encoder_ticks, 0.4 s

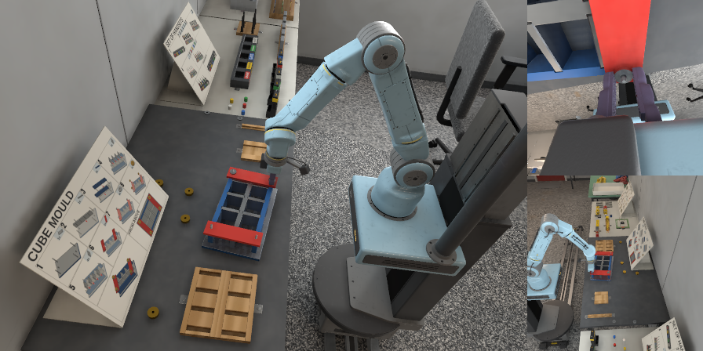R joints 1 26 9 122 -18 37 6, 473 45 87, 1 -1 -100, -1 -100 1, 20. Torso joints 474. Base. Camera 511 857 928, -1 -70 -71, -99 -8 10
2059,2343,2155,3441,1838,2469,2118,20,474,0,0,2048

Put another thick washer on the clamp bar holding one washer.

2058,2345,2154,3444,1838,2464,2122,33,474,0,0,2048
